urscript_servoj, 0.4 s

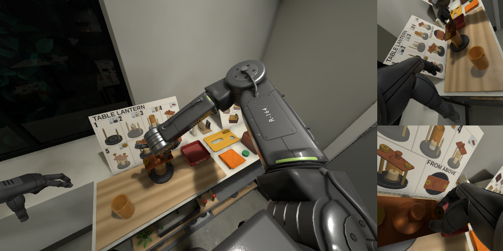R joints 112 28 -126 119 64 -79 131, 487 -134 134, -1 2 -100, 80 -59 -2, 18, tips 13 18 104, 13 61 105, 6 37 61, -8 34 54, -19 34 47. L joints 119 76 -120 121 107 -50 -20, 439 235 206, 0 0 -100, -53 85 0, 81, tips 13 11 103, 20 -89 104, 5 -90 105, -9 -34 55, -18 -33 50. Torso joints 771. Base. Camera 128 -40 591, 67 -37 -64, -49 -87 0
servoj([1.9561, 0.4951, -2.2077, 2.0708, 1.1215, -1.3870, 2.2841]) # right
rq_move(199) # right
set_thumb([0.013, 0.018, 0.104]) # right
set_index([0.013, 0.061, 0.105]) # right
set_middle([0.006, 0.037, 0.061]) # right
set_ring([-0.008, 0.034, 0.054]) # right
set_little([-0.019, 0.034, 0.047]) # right
servoj([2.0803, 1.3209, -2.0953, 2.1131, 1.8631, -0.8661, -0.3430]) # left
rq_move(0) # left
set_thumb([0.013, 0.011, 0.103]) # left
set_index([0.020, -0.089, 0.104]) # left
set_middle([0.005, -0.090, 0.105]) # left
set_ring([-0.009, -0.034, 0.055]) # left
set_little([-0.018, -0.033, 0.050]) # left
set_torso([0.771])
set_base([0.000, 0.000, 0.0000])

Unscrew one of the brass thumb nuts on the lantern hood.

servoj([2.0619, 0.1995, -2.3693, 1.8025, 1.6649, -1.4247, 2.7176]) # right
rq_move(200) # right
set_index([0.013, 0.060, 0.105]) # right
set_middle([0.006, 0.037, 0.062]) # right
set_ring([-0.008, 0.034, 0.056]) # right
set_little([-0.018, 0.033, 0.050]) # right
servoj([2.0811, 1.3206, -2.0948, 2.1146, 1.8629, -0.8658, -0.3409]) # left
set_thumb([0.013, 0.010, 0.103]) # left
set_base([0.000, 0.000, -0.0001])
